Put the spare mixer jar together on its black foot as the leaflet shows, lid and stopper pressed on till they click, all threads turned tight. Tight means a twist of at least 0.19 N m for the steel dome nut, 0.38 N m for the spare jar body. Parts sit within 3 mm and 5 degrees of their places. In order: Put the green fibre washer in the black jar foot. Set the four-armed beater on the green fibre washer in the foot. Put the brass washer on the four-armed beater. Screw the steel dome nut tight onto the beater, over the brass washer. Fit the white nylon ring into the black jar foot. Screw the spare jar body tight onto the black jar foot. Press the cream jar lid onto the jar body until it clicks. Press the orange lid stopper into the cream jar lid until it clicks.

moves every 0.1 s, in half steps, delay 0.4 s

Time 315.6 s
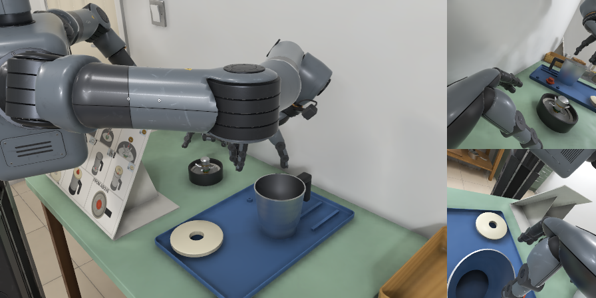C527 R513614455500600501401500511090t517489622i528593627m506598625r483597621e504549376 L480642539501556417400508504096t517513622i529394623m506393625r487460566e399554568

Rt500503500i501507498m500499500
Rt500510501i501503499m500497500
Rt499500500i500505498m500499500
Rt500497500i500503498m500501500
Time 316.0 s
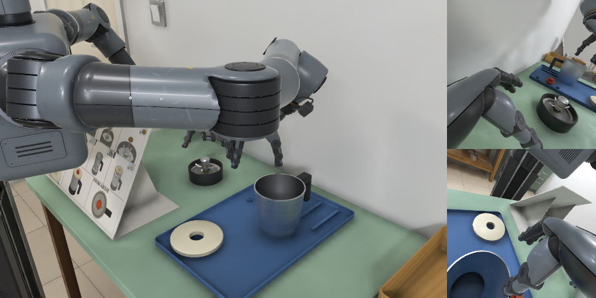C527 R513614456500600500401500511083t517496624i528594627m506597625r483597621e504549378 L480642539501556417400508504096t517513622i529394623m506393625r487460566e399554568

Ri500504498
Ri500504498m500501500
Ri500504498
Ri500504498
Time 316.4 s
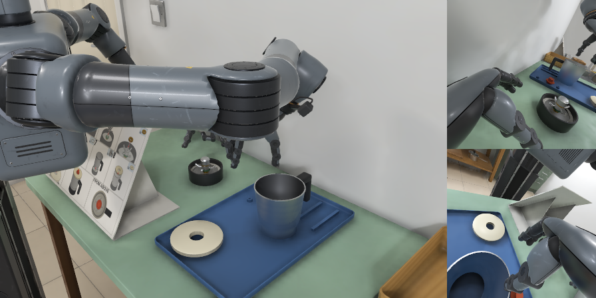C527 R513614456500600500401500511078t517500624i528594627m506596625r483597621e504549378 L480642539501556417400508504096t517513622i529394623m506393625r487460566e399554568

Rt500504501i501506499m500499500
Rt500512501i500502499m500496500
Rt500518501i500496501m500494500
Rt500495499i500505499m500501500
Rt500489498i500501498
Ri500504498m500504500
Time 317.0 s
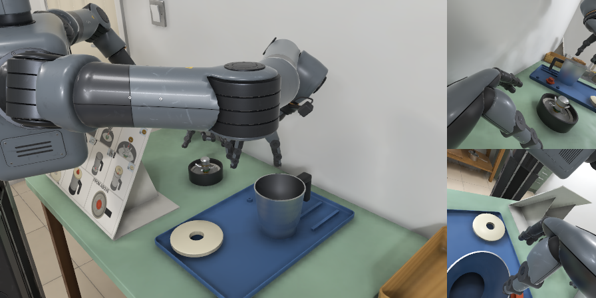C527 R513614456500600500401500511081t517499624i528597626m506596625r483597621e504549378 L480642539501556417400508504096t517513622i529394623m506393625r487460566e399554568

Rt500496499
Ri500500499
Ri500498500
hold
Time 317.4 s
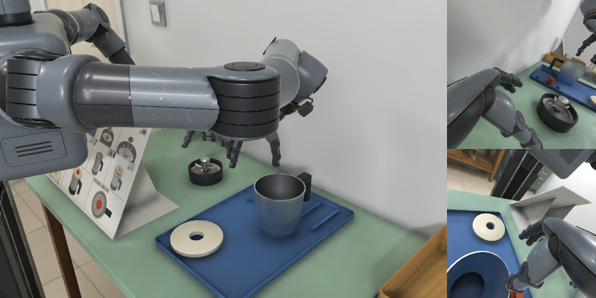C527 R513614456500600500401500511081t517499624i528597626m506596625r483597621e504549378 L480642539501556417400508504096t517513622i529394623m506393625r487460566e399554568

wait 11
R509500493500502500500t500499500i500501500m500501500r500501500
R518500482500506500500t500493500i500504501m500507500r499507500
R531504471500508500500t500488498i501511498m500512499r499512499
R537508465500508500500t500485494i502515494m500516495r499515496
R540510464500508500500t500485494i502515492m500515493r499515493
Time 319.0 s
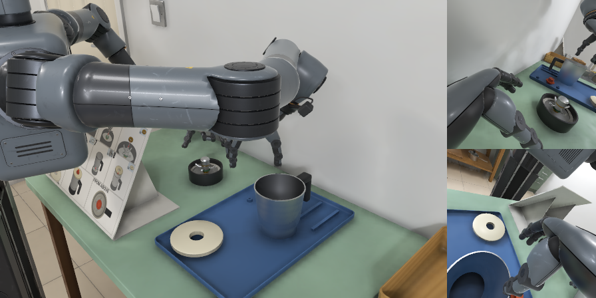C527 R513614456500600500401500511083t517497623i528597625m506597625r483597621e504549378 L480642539501556417400508504096t517513622i529394623m506393625r487460566e399554568

R537510469500508500500t500489495i501510494
R524516480500506500500i501507495m500505497
R511518489498504498500i501505496
R505512494i500504496
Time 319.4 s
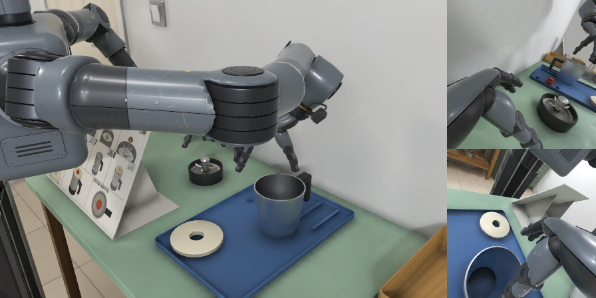C527 R520615449500600500401500517096t517483620i529609622m506611622r482611619e504550375 L480642539501556417400508504096t517513622i529394623m506393625r487460566e399554568

hold
R500500500
hold
hold
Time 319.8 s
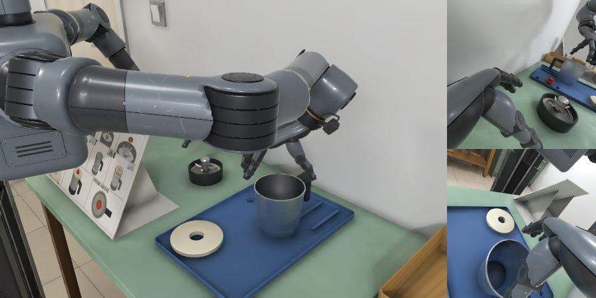C527 R525618445500600500402500521096t517475616i530615620m506619618r481619614e503551373 L480642539501556417400508504096t517513622i529394623m506393625r487460566e399554568

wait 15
R500514500
R498528502e501508506
R498532502e501506506
R500530500
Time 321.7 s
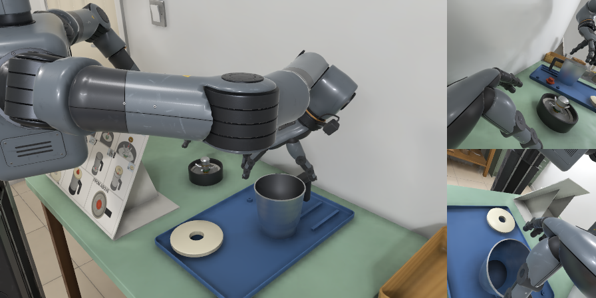C527 R525618445500600500402500521096t517475616i530618616m506619618r481619614e503551373 L480642539501556417400508504096t517513622i529394623m506393625r487460566e399554568

R500528500
R500522500
R500516498
R500512500
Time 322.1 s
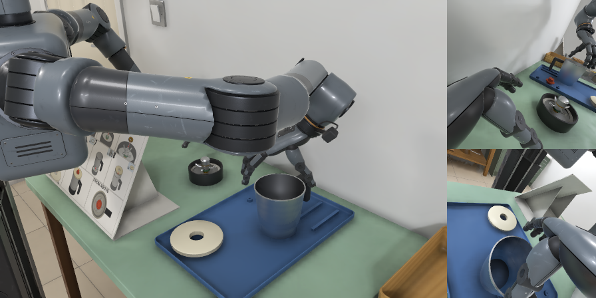C527 R525622445500600500402500521096t517475616i530618616m506619618r481619614e503553374 L480642539501556417400508504096t517513622i529394623m506393625r487460566e399554568

hold
hold
Rt500502501i500498502m500497502r500496502
Rt500508503i499492505m500492505r501491506
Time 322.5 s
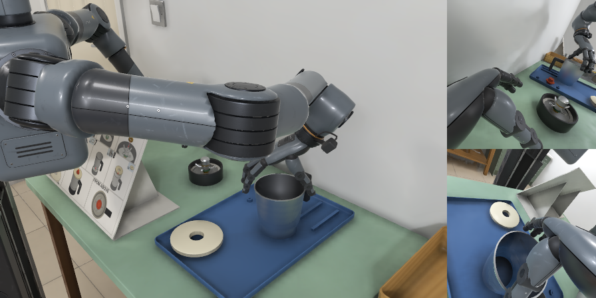C527 R525628445500600500402500521096t517475616i530618616m506619618r481619614e503555374 L480642539501556417400508504096t517513622i529394623m506393625r487460566e399554568

Rt500511505i499488507m500488506r501488507
Rt500497499i499487507m500488505r501488505
R498500500i500499500m500489502r501487502
Rt500495497i500499499m500490501r501494500
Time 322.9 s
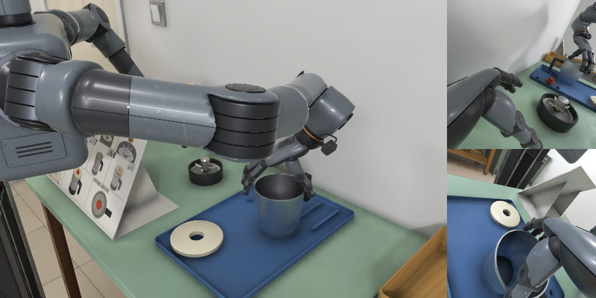C527 R525629446500600500402500521096t517475616i530618616m506618618r481618614e503556375 L480642539501556417400508504096t517513622i529394623m506393625r487460566e399554568

Rt500497499i500501499m500499501r500496500
Rt500506503i499491504m500499501
Rt499513506i499487505m500497501
Rt499517506i499482505m500491500
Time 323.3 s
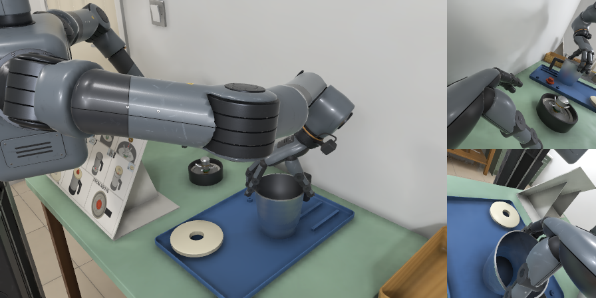C527 R524629446500600500402500521096t517474616i530611621m506604624r482603621e503555375 L480642539501556417400508504096t517513622i529394623m506393625r487460566e399554568

Ri499484505
Ri499485505m500494501
hold
Rm500493501
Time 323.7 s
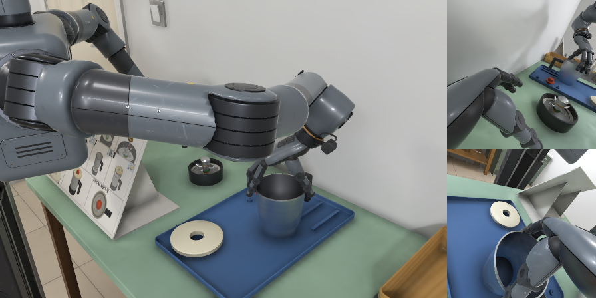C527 R525629446501600500402501521096t517475617i529609622m506603625r483599621e503555374 L480642539501556417400508504096t517513622i529394623m506393625r487460566e399554568

hold
hold
hold
hold
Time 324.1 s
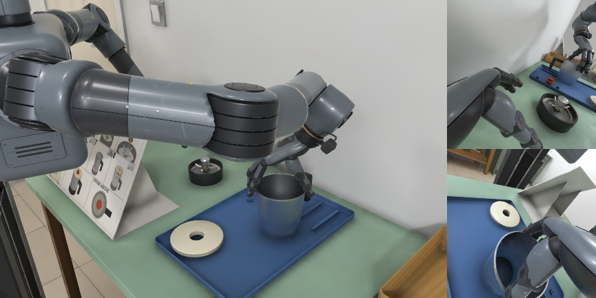C527 R525628445501600500402501521096t517477618i529609622m506603625r483599621e503555374 L480642539501556417400508504096t517513622i529394623m506393625r487460566e399554568

hold
hold
hold
hold
Rt499514505i499484505m500491500
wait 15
Rt499513505i499485505m500492501
R500502500t499506503i500493503m500496501
R500498500t500501500i500501500m500501500
R504496500t500501500r500501500
R508496499t501500500i500503499m500503500r500502500
R508496499i500503498m500503500r500503500
R506498499t501498499i500504498m500503500r500504500
R504500500t500496497i501508494m500511494r499514495
Rt500498499m500515491
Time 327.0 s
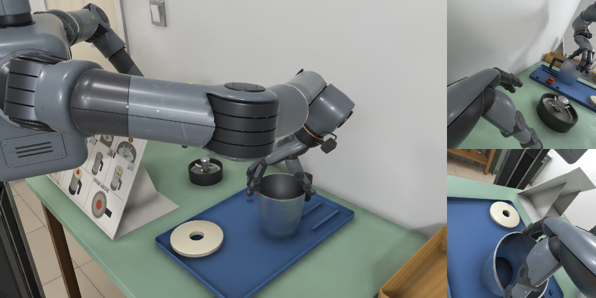C527 R525628445501600500402501521096t516473615i529609622m506603625r483599621e503555374 L480642539501556417400508504096t517513622i529394623m506393625r487460566e399554568

Rt500502501i500504497m500513491r499511494
Ri499495503m500496502r500498502
Rt500508503i499488507m500488507r501490505
Rt500511505i499487507m500488507r501489505
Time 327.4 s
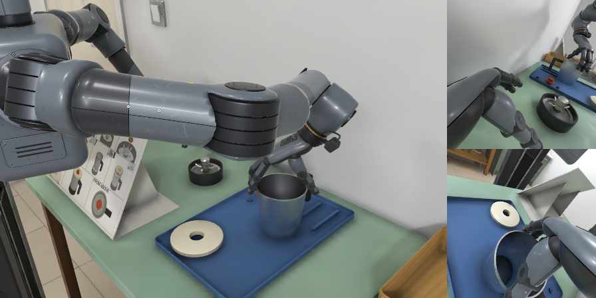C527 R526628445500600500402500521096t517473615i530613620m506608624r482603621e503555375 L480642539501556417400508504096t517513622i529394623m506393625r487460566e399554568

Rt500511505i499488505m500488504r501488502
Rt500509504i500501499m500489501r501494500
Rt500497499i500498501m500501500r500501500
Rt500506502i500494502m500501500
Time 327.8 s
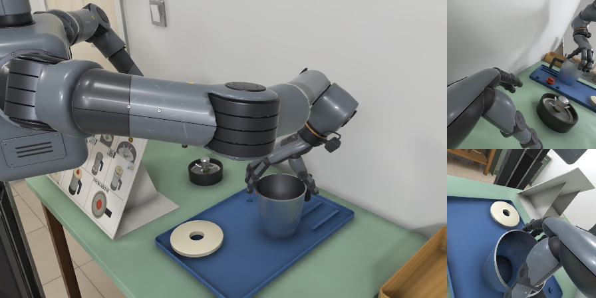C527 R526628445500600500402500521096t517475616i530613620m506614621r482610619e503555375 L480642539501556417400508504096t517513622i529394623m506393625r487460566e399554568

Rt500514504i499487504m500497501r500502500
Rt500517505i499485504m500494501r500497501
Rt500519504i499483505m500488502
Rt500519504i499482506
hold
